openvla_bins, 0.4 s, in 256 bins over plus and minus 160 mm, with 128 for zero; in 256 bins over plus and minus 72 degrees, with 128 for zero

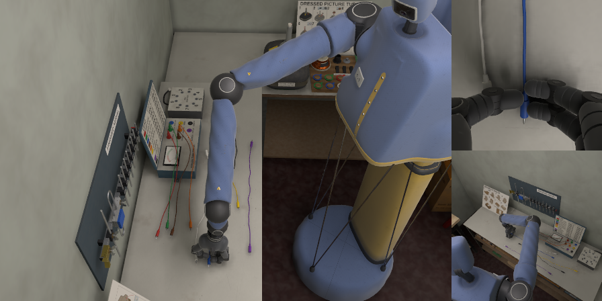R -63 426 1847, -13 62 77, 99 12 7, 1, tips 0 -15 158, 15 6 159, -15 11 160. Base. Camera 2503, -2 -64 -77

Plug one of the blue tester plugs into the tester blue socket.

128 118 115 128 128 128 0 128 131 128 128 126 127 128 127 128 128 128 128
